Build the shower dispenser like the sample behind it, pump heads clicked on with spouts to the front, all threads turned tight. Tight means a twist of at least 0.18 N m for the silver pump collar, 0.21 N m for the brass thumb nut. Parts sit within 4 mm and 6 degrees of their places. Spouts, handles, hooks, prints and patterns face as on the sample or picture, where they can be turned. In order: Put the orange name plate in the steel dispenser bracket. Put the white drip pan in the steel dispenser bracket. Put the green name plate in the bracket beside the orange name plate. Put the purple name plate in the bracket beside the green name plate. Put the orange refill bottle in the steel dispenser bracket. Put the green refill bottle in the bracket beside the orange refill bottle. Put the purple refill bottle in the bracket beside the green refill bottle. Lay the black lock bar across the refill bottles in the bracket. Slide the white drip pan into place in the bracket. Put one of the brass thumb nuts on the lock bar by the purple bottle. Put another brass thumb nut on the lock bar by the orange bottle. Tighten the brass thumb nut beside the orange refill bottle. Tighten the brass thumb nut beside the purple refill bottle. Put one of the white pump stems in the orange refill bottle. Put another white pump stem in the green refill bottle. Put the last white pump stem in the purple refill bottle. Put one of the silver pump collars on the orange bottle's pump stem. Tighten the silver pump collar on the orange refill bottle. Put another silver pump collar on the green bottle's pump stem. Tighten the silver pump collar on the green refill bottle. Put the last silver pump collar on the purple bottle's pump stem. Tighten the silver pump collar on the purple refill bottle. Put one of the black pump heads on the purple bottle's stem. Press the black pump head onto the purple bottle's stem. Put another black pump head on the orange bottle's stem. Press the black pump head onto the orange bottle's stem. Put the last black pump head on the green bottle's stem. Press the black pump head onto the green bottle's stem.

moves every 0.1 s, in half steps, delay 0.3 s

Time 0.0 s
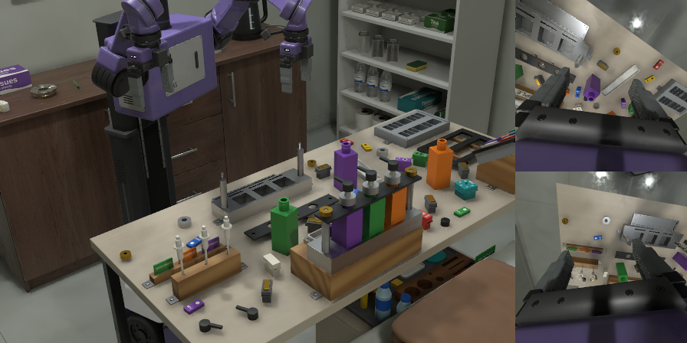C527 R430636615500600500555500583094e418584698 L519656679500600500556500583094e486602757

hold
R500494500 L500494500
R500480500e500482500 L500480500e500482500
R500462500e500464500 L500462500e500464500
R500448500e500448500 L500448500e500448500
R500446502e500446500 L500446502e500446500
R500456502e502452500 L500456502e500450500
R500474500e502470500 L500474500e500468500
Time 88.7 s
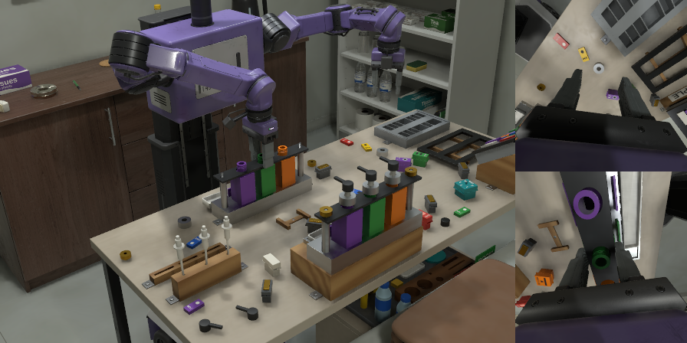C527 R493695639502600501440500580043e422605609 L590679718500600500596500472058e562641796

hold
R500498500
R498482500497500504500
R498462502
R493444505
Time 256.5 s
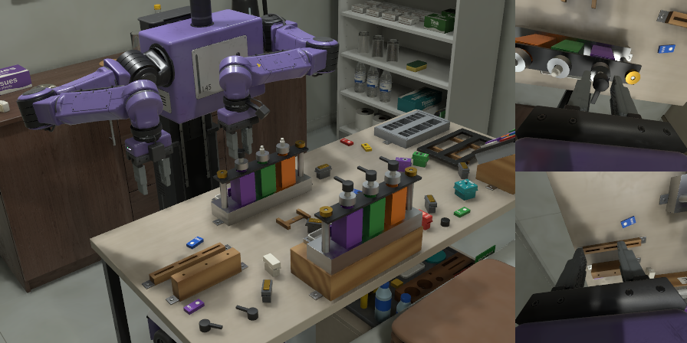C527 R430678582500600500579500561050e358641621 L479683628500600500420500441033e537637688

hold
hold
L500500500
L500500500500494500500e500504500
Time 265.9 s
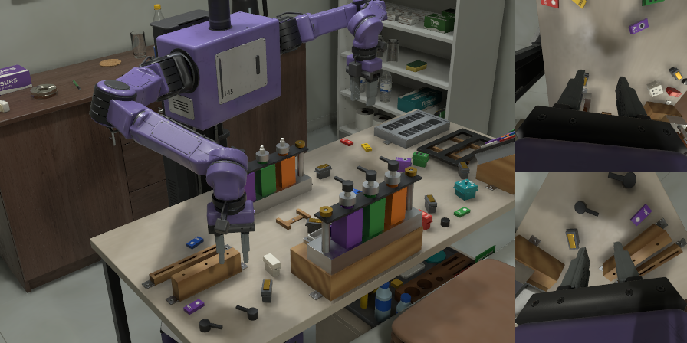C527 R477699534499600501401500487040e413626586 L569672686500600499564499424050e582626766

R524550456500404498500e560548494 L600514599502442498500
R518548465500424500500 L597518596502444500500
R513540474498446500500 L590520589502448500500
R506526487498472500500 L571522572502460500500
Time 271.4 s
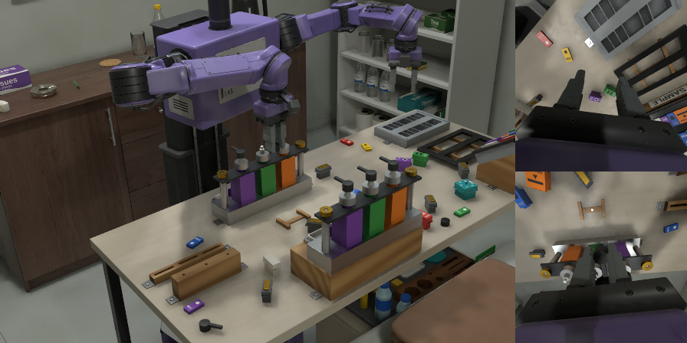C527 R503673622500600499425499434023e425616587 L603679720500600500598500481050e567637794

R515504586
R510506548502504498500
R502506521502502498500
R499502504
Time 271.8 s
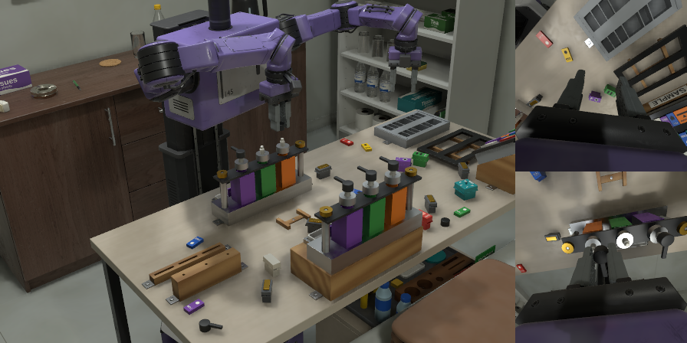C527 R506671645500600499420499440023e441606592 L603679720500600500598500481050e567638794

hold
hold
hold
hold
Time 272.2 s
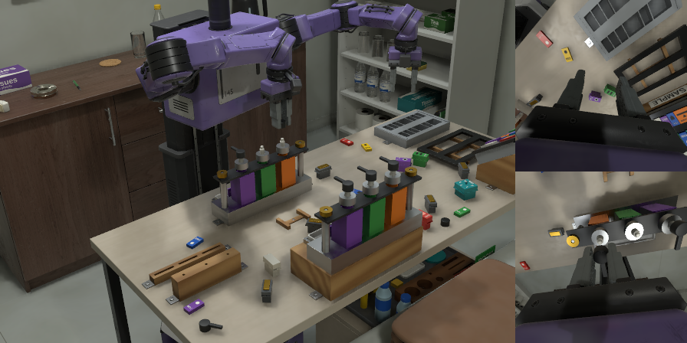C527 R507672649500600500420500441023e445605593 L603679720500600500598500481050e567638794

R502516502500498500500
R501530504500496500500
R499544504
R500542502500496500500
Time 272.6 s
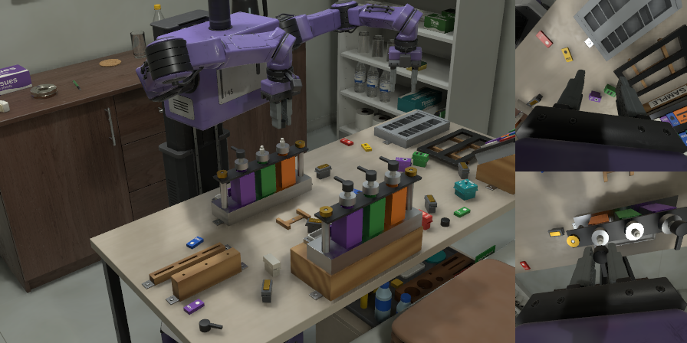C527 R507672649500600500419500441023e445605593 L603679720500600500598500481050e567638794

R500534500500498500500
R500524500
R500516500
R500512500
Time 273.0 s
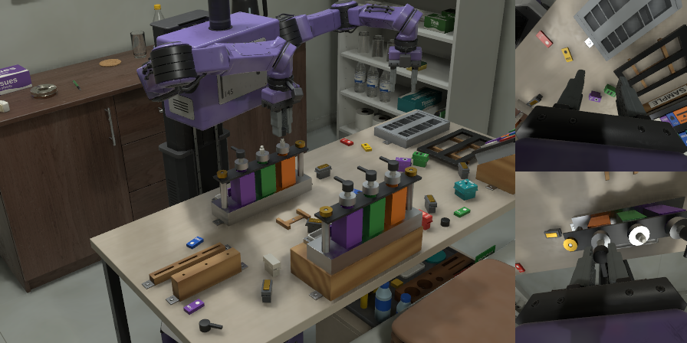C527 R507679650500600500421500439023e448607593 L603679720500600500598500481050e567638794

hold
R500504500
hold
hold
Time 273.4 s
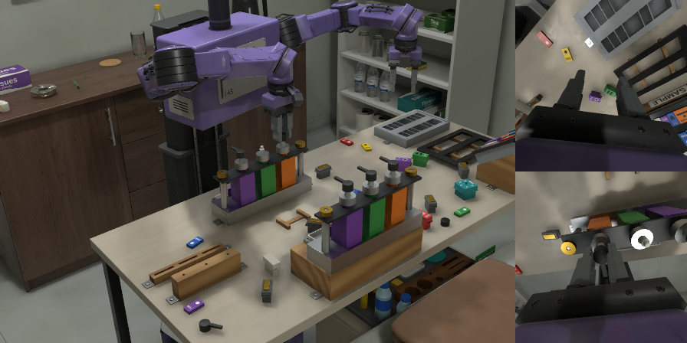C527 R507682650500600500421500439023e449609592 L603679720500600500598500481050e567638794

hold
R500500500500500500510
hold
hold
hold
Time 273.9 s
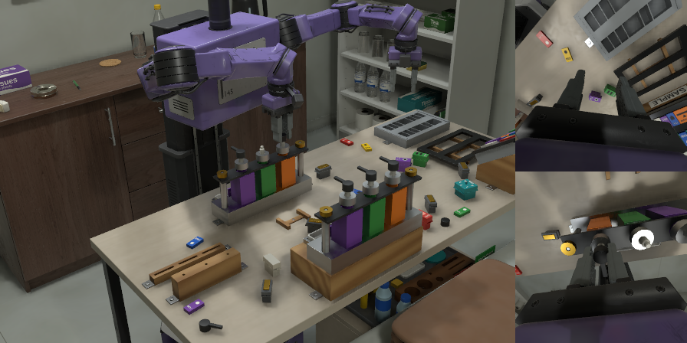C527 R507682650500600500421500439028e449609592 L603679720500600500598500481050e567638794

R498490500
R498476500
R500470500
R500478500e496496501
hold
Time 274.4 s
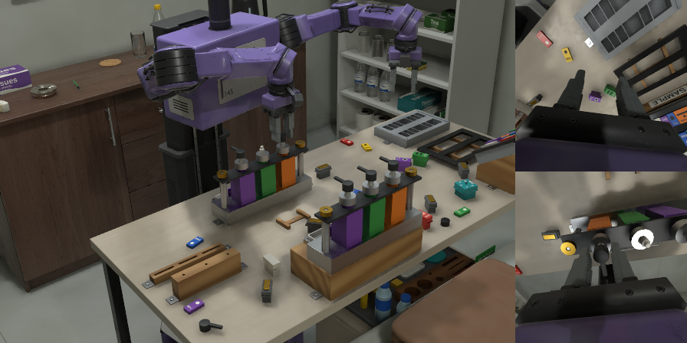C527 R507682650500600500421500439033e449609592 L603679720500600500598500481050e567638794

hold
hold
hold
R500500502500500500467
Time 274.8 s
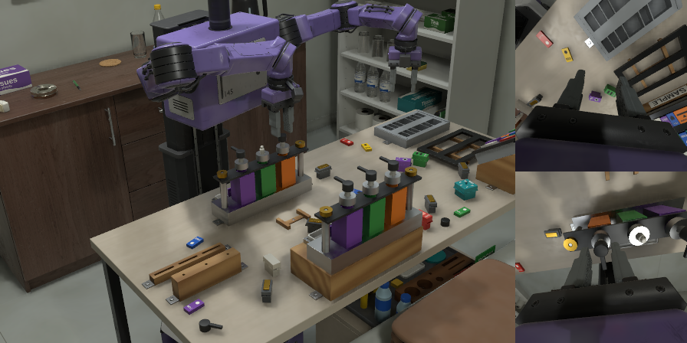C527 R507678650500600500421500439033e448608593 L603679720500600500598500481050e567638794

hold
hold
hold
R498504500
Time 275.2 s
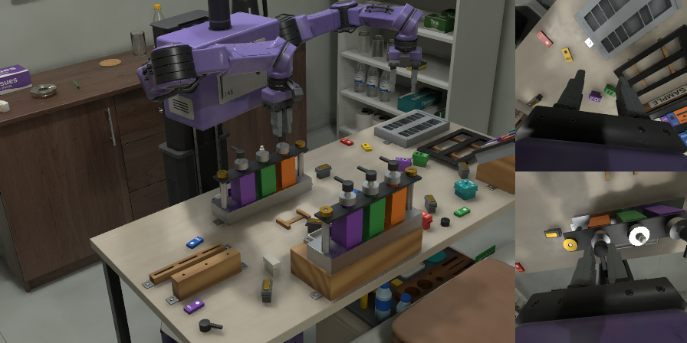C527 R507678650500600500421500439006e448608593 L603679720500600500598500481050e567638794

R498512500
R498518500
R500522500
R500524500
R500528498
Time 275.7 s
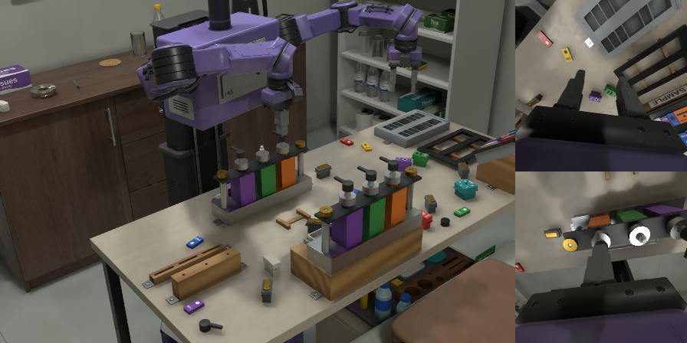C527 R507679650500600500421500439000e448608592 L603679720500600500598500481050e567638794

R500530498
hold
R500524498
R500514498
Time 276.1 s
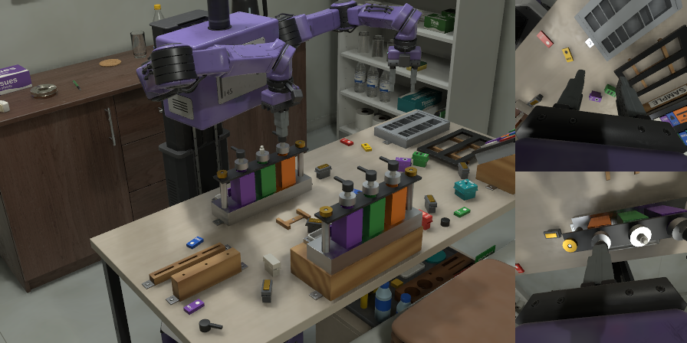C527 R507679650501600500421500439000e448608592 L602678720500600500598500481050e567638794

R500502498
R500490500
R498484500
hold
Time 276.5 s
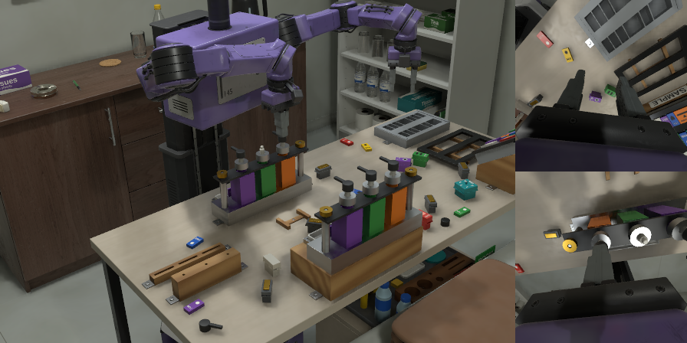C527 R507679650500600500421500439000e448608593 L602679720500600500598500481050e567638794

hold
R500498500
hold
hold
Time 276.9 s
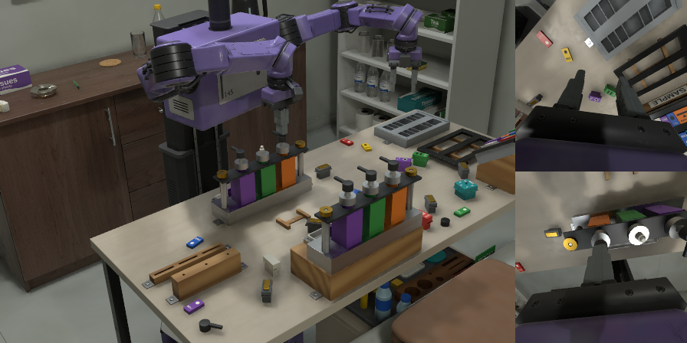C527 R507678650500600500421500439000e447607593 L603679720500600500598500481050e567638794

hold
R495488485500508500540
R486478463500518500500e459500489
R475480426500534500500
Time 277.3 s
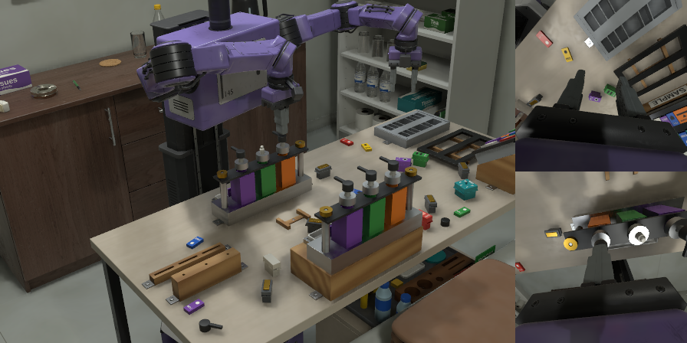C527 R507677650500600500421500439000e447607593 L603679720500600500598500481050e567638794

R462492394500548500500
R456506372500560500500
R451514363500564500500e383534485
R452522361500566502500e390546489
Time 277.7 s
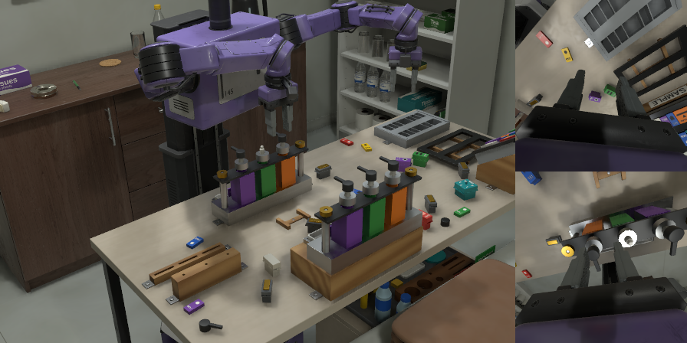C527 R505675642500600500414500449040e441607591 L603679720500600500598500481050e567638794

R452526361500566502500e399552494
R452530361498566502500
R452532361498566502500
R452534361498566502500
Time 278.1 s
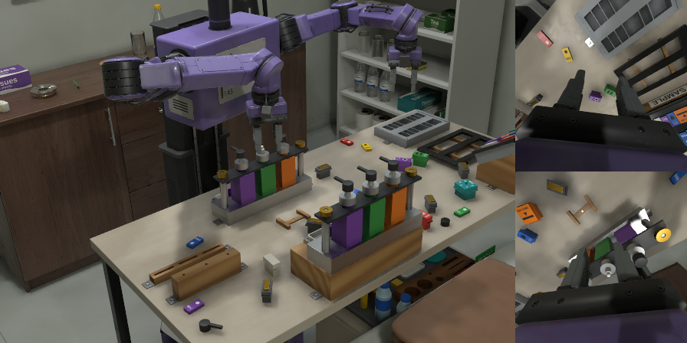C527 R496677619500600501401501485040e421612588 L603679720500600500598500481050e567638794

R452534361498566502500
R452536361498564502500
R452538361498564502500
R454540362498564500500
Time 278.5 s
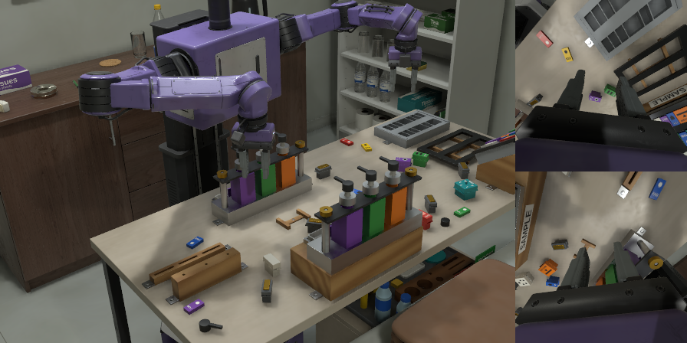C527 R488682595500600501403500525040e406621589 L603679720500600500598500481050e567638794

R454542362498566500500e490526500
R452544361498566500500
R451544363498564502500
R451546363498564502500
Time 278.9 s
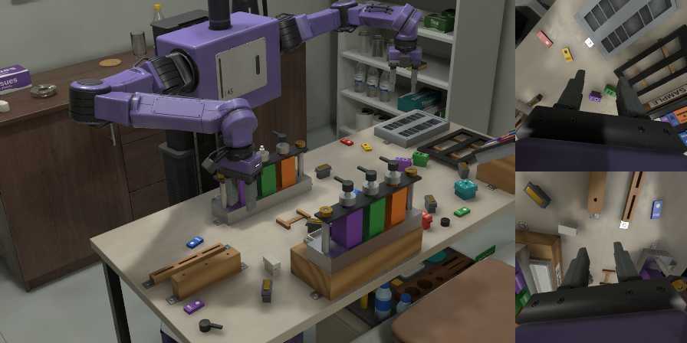C527 R480689571500600501420500560040e399626590 L603679720500600500598500481050e567638794

R453546364498564502500
R455550364498564500500
R455552366498564500500
R456556370498560500500
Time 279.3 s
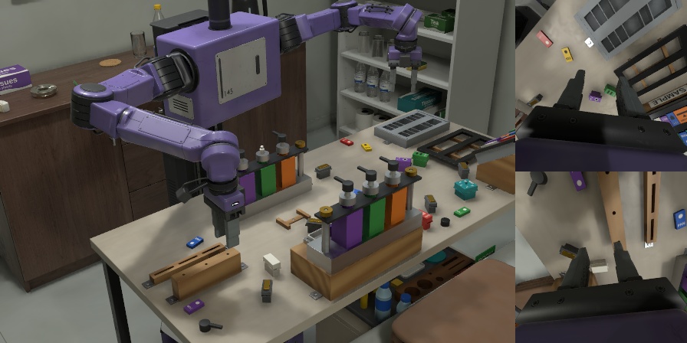C527 R472697547500600501449499586040e400628589 L603679720500600500598500481050e567637794

R461554379498556502500e581528478
R470552405496544501500
R481544436496530499500
R492528466496516499500
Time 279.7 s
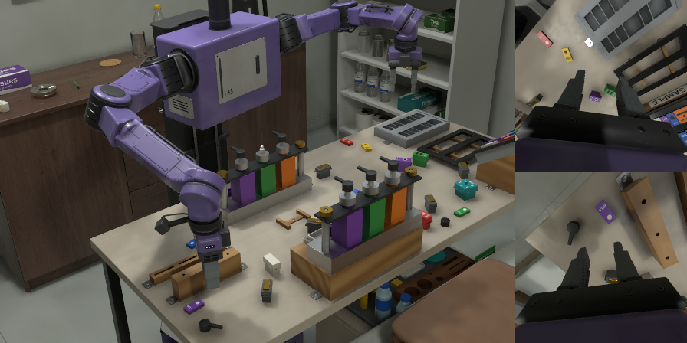C527 R464706524500600502484498599040e410629586 L603679720500600500598500481050e567637794

R497514485
hold
hold
hold
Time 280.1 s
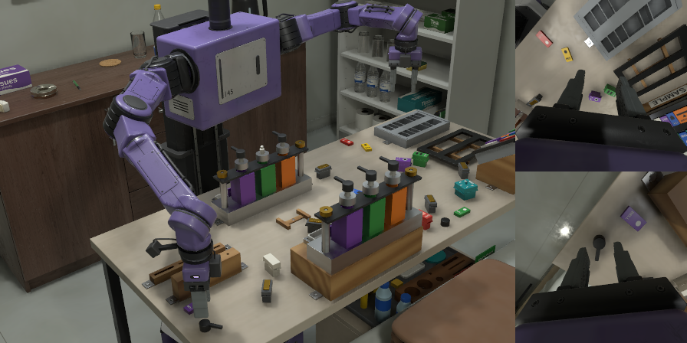C527 R460713514500600501502499600040e420634584 L603679720500600500598500481050e567638794

hold
R502522498500498500500
R502546498500496500500
R502564498
R500562498
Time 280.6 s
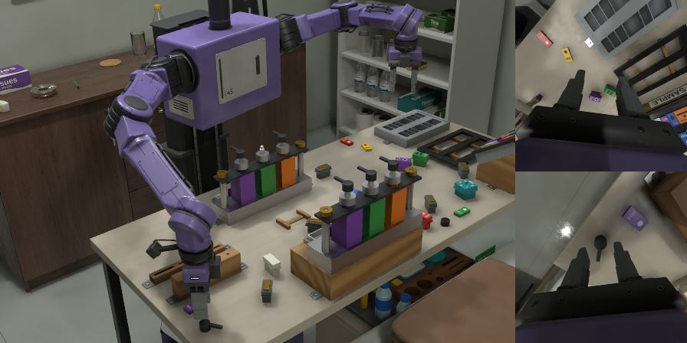C527 R460714513500600500502500600040e421635584 L603679720500600500598500481050e567638794

R500542498
hold
hold
hold
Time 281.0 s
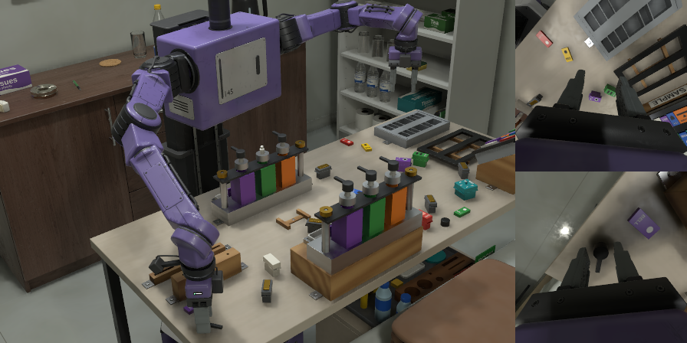C527 R461724513500600500500500600040e424639583 L603679720500600500598500481050e567638794

hold
R500500500500500500460
hold
hold
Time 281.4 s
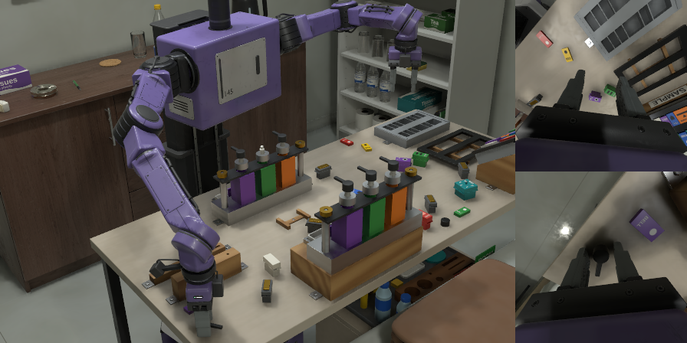C527 R461725513500600500500500600040e425640583 L603679720500600500598500481050e567638794

hold
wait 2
R500476500
R500452500
R500428500
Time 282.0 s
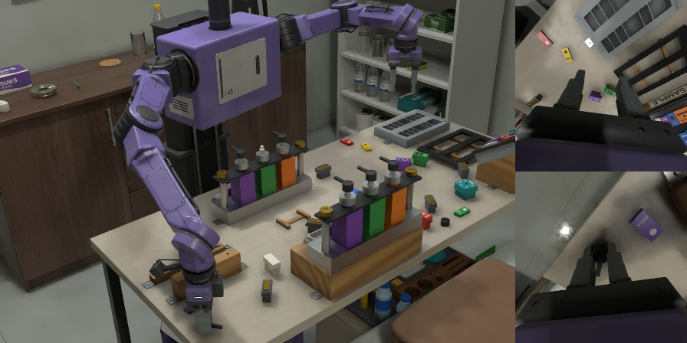C527 R461725513500600500500500600023e425640583 L603679720500600500598500481050e567638794

R501420504500498500500
R515428519500488500500
R532442538502476500500e468472507
R552450564502458500500
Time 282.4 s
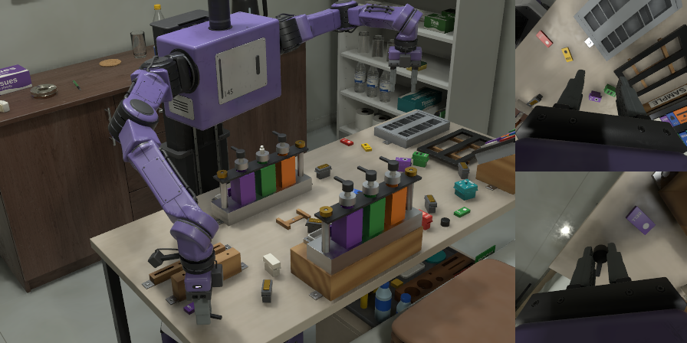C527 R461717513500600500500500600023e423637583 L603679720500600500598500481050e567638794

R566450583502446500500
R574450599500436500500
R572452606500432500500
R570454610500430500500e479484506
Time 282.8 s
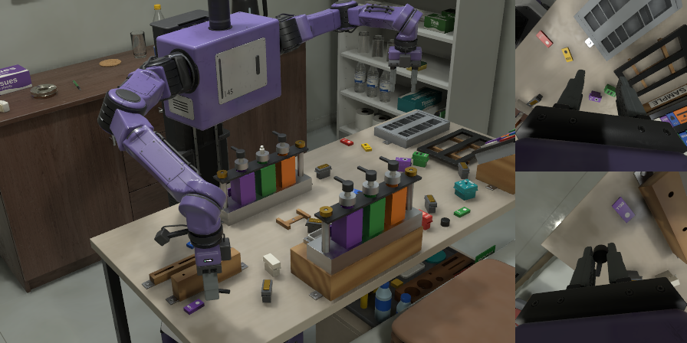C527 R467706520500600500483500599023e417631584 L603679720500600500598500481050e567638794

R567456614502430500500e485488505
R563456615502428500500
R558458618502426500500
R552458621502426500500
